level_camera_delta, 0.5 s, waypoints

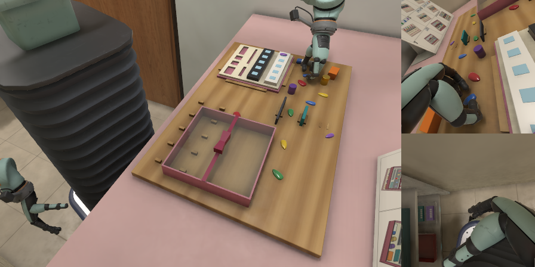R -427 704 312, 88 47 -3, -44 80 -41, 81, tips 13 -10 103, 18 89 104, 3 90 105. L 294 436 619, -19 98 0, -6 -1 100, 12, tips 14 -22 90, 14 -57 91, 5 -37 62. Base. Camera 1255, -2 74 67, 100 2 0

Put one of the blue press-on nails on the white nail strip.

R500500500500500500500t500500500i500500500m500500500 L499510500501500500499t500500500i499499501m500500500 B500500500
